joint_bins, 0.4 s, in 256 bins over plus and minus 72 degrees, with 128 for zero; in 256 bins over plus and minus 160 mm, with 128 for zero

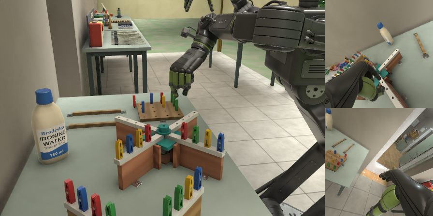R joints 103 81 -50 114 -86 107 -148, 353 -383 383, -1 0 -100, 100 0 -1, 96, tips 15 -12 123, 21 106 124, 4 106 125, -13 107 122, -28 104 102. L joints 104 45 -101 122 63 -101 114, 462 211 171, 3 2 -100, -77 -64 -3, 9, tips 15 -30 124, 15 -64 125, 6 -44 70, -10 -41 63, -21 -39 57. Torso joints 426. Base. Camera 506 1062 464, 1 -93 -38, -100 -1 0

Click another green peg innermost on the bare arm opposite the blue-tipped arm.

128 128 128 128 128 128 128 255 128 128 128 128 128 128 128 128 128 128 128 128 128 128 128 120 99 129 119 123 135 128 27 128 128 128 128 128 128 128 128 130 128 128 129 128 128 129 128 128 128 128
